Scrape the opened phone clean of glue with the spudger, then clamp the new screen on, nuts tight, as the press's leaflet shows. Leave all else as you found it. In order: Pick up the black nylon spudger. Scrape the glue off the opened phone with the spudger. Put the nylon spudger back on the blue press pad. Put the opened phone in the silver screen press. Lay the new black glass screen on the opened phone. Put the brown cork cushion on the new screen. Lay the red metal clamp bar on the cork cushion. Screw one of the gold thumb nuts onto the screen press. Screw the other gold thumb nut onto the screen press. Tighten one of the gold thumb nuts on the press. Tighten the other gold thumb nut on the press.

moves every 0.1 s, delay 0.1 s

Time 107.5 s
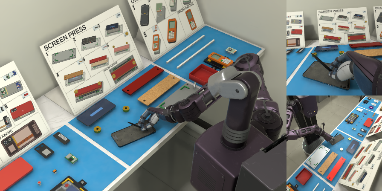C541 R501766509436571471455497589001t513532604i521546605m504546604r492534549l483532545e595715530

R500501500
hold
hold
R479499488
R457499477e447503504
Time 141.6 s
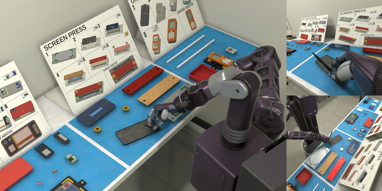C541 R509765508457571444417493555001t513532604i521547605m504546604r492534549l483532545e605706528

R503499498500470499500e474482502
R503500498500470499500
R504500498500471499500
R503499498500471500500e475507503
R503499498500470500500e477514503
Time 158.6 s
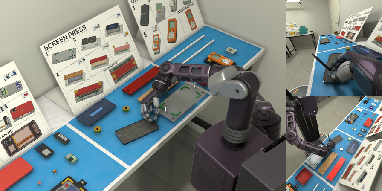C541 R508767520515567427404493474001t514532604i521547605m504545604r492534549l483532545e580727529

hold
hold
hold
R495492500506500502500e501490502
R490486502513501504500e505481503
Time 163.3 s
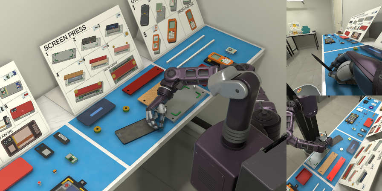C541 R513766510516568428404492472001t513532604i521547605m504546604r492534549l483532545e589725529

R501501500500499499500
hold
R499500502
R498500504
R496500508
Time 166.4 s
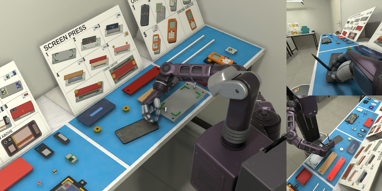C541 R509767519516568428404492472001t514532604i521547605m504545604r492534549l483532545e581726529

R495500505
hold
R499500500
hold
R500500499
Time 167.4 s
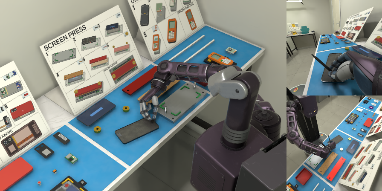C541 R507767522516568428405492471001t514532604i521547605m504545604r492534549l483532545e577726529

R499500500501500500500
R498494501505505497500
R497487502510509494500
R495487503516514492500e519470506
R494491504519517491500
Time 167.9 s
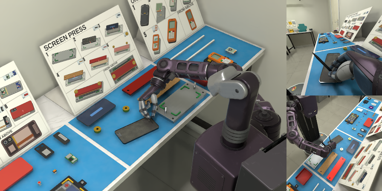C541 R506765523515571431403497475001t514532604i521547605m504546604r492534549l483532545e578724529

R493495505521519490500
R493497505521520489500
R493498504522520489500
R493498504522519490500
R492498504522519490500e485456493
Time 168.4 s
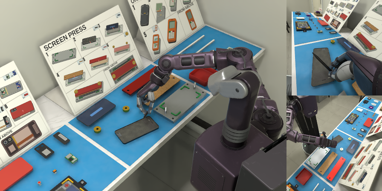C541 R503763527511589456402517509001t513532604i521547605m504546604r492534549l483532545e584707530

R492499504521519489500
R492499504521520489500e472465488
R492499504521519489500e472478489
R493500504518517491500e474490492
R493500503515513493500e477494493
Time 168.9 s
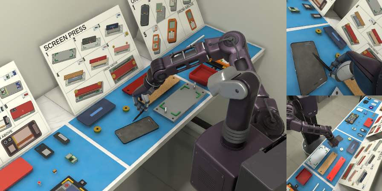C541 R500763530519597485415524547001t513532604i521547605m504546604r492534549l483532545e573689526

R495500501510509495500
R497499500506505497500
hold
hold
hold
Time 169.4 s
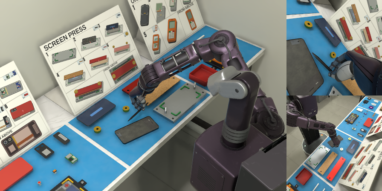C541 R498763532525597497425521562001t513532604i521547605m504546604r492534549l483532545e566687523

R489499517501498506500
R478499536502497511500
R472501547503497514500
R473505544503497514500e495522504
R481513531503497511500
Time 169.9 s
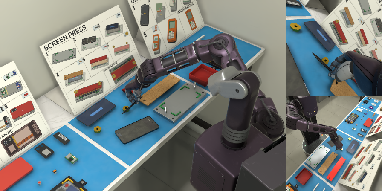C541 R491764543514599500421511560001t513532604i521547605m504546604r492534549l483532545e566693525

R489519516503498507500
R496518506502499504500
R498513501
R500508500
R500504499
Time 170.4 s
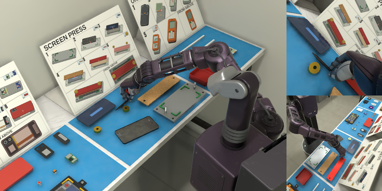C541 R485771552503600503419501558001t513532604i521547605m504546604r492534549l483532545e564701526

hold
hold
hold
Rt501512496i498494498m500495498
Rt501500500i500499500m500499500
Rt500498500i500502500m500502500
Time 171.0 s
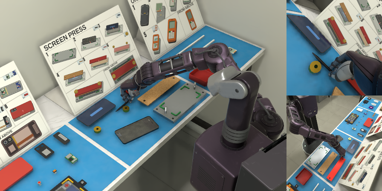C541 R485772552503600503419500558002t513532604i521547605m504546605r492534549l483532545e564702526

Rt500496500i500504500m500504500
Rt499496500i500506500m500506500r500500502l500500501
Rt499496500i500505500m501505500r500500503
Ri499502500l500501503
Rt500499500
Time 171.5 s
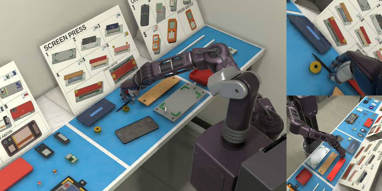C541 R485772552503600503419500558013t513526605i521553606m504552605r492534550l482532546e564702526

R498494498500501500500r500500502l500500502
R496484495
R487480486499503501500r500500502l500500502
R476485471498505502500r500500502e480489491
R469493464498506502500e472493488
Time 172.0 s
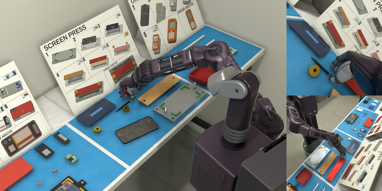C541 R483767550502600502420500560015t513525605i520553606m505553605r492534553l482532549e563699526

R470496465499505501500r500500502e472495487
R478498474499504501500e478499490
R487499483e488503495
R493499490e495506499
R497499495500501500500e499507501
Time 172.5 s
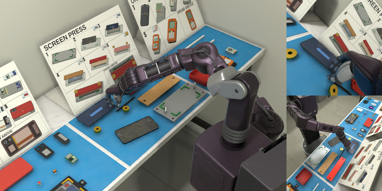C541 R471766536500600500425500566015t513525605i520553606m505553605r492534556l482533550e552697521

Re500505501
hold
hold
hold
Rt503502500i500504500m500501501
Rt523512497i502521501m501511504r500499504l500500501
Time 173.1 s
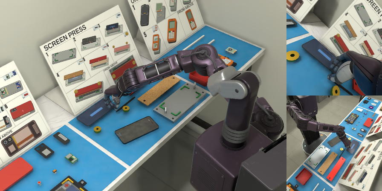C541 R470766535500600499425500566015t513525605i520553606m505553605r492534556l482533550e552699521

Rt538527487i503547492m501539503r499506526l500500512
Rt538540473i502552484m499561490r495540544l494519534
Rt517546464i500539481m498555482r495577528l486555530
Rt497538469i499521485m498532483r495577502l484565510
Rr496546485l487548490
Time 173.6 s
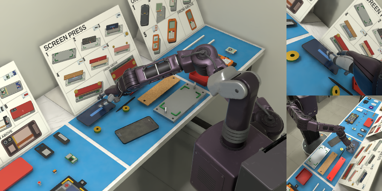C541 R470766535500600499425500566030t558572574i522611590m504617597r488589601l473567588e552699521

Rt494508494i499500500m500502498l496516491
Rt498495504i495481514m499481511r500498501l498504497
Rt495483510i493454522m499442511r502459514l501487507
Rt487471511i494436516m501421483r505425496l510452507
Rt476464502i498443504m502438461r505429468l516437482
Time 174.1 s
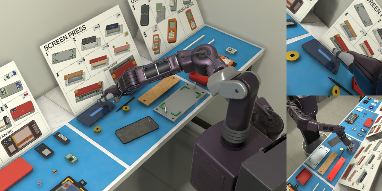C541 R470766535500600499425500566000t546575571i516586605m503581606r487591600l466590582e552699521

Rt477468495i500467497m502473462r503461456l513453466
Rt483479496r501490471l508483468
Rt490489496i500499500m500499494
Rt495496499l501500495
R501504498t498498498i500498500
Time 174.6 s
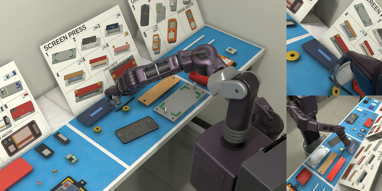C541 R470765535500600499425500566000t519539569i514543605m505536563r491534556l481532551e552699521

R502512496
R503517495501499500500
R503516497
R504511501
R506505506
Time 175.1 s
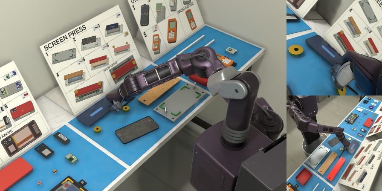C541 R471772535500600500425500566000t518537567i515539604m505536563r491534556l482532550e552702521

R507501508
R508499509
R509499510
R511499512
R512500513
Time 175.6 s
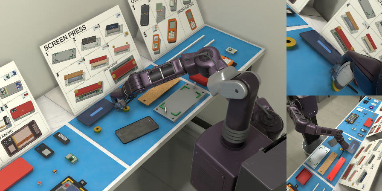C541 R475772540500600500425500566000t518537567i515539604m505536563r491534556l482532550e555703523

R513500514
R513500514e510498504
R512499514
R512498514
R512499514
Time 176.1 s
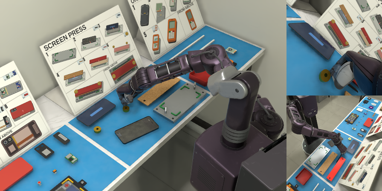C541 R481772547500600500425500566000t518537567i515539604m505536563r491534556l482532550e561703525

R509495510
R502488501
R497482495
R495481493
R496484495
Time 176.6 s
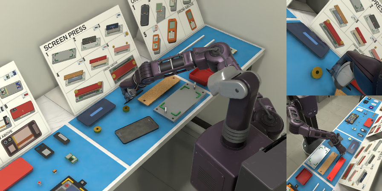C541 R483768549500600500425500566000t518537567i515539604m505536563r491534556l482532550e565701526

R498489497
R499494498
hold
hold
R500499498
hold
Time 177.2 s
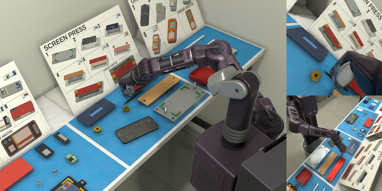C541 R483764549500600500425500566000t518537567i515539604m505536563r491534556l482532550e564699526

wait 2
Rt500500502i499504501
Rt499499514i499514503m500501509
Rt497485532i500532504m499512529
Rt495461534i503542501m499531539
Rt496457521i505537497m501549530
Rt498467505i505522496m501537514
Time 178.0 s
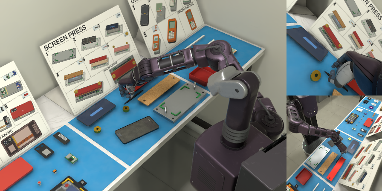C541 R483764549500600500425500566021t515523599i515567608m504547592r491534556l482532550e565699526

Rm501522501
Rt500494498m501510499l501501500
hold
R501498494500502500500
R505495481500505500500m500501500e502488498
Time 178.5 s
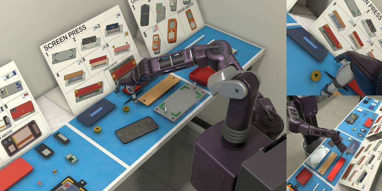C541 R483764549500600500425500566080t513490603i519589604m506589605r491534556l482533550e565699526

R509494466500507500500
R512495454501510500500
R514498448501511500500
R515499446500512500500
R515501448500512500500e489492494
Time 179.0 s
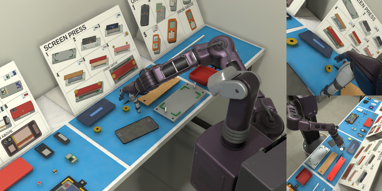C541 R487762532499600501434499575080t513490603i519589604m506590605r491534556l482533550e566693525

R513503455500510500500e486493493
R509504466500508500500e486496494
R505505478500505500500e488497495
R502505487500503499500e490496495
R501503494e493494495
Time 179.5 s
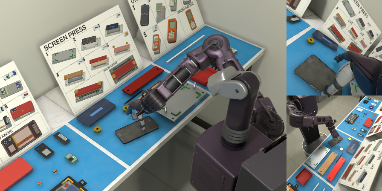C541 R493764513498600502447498585080t513490603i519589604m506590605r491534556l482533550e560690522

Re496493496
hold
hold
hold
hold
hold
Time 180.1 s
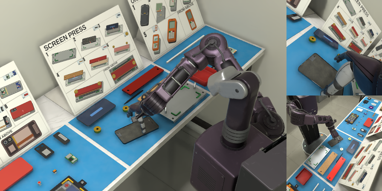C541 R493764512499600501447498585080t513490603i519589604m506590605r491534556l482533550e558688521

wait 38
R500509499
R500518500500499500500
R500519500
R500514499
R500508498
